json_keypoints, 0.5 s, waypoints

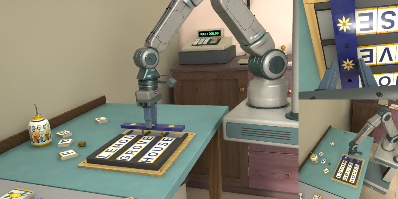R 363 383 63, 0 0 -100, -15 99 0, 35. Base. Camera -226 1309 398, 52 -82 -22, -85 -52 -8
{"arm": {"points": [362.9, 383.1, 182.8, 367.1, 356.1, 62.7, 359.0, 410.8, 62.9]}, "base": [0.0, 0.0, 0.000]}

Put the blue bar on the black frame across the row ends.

{"arm": {"points": [363.9, 382.4, 167.5, 367.4, 360.4, 47.5, 360.8, 405.1, 47.6]}}
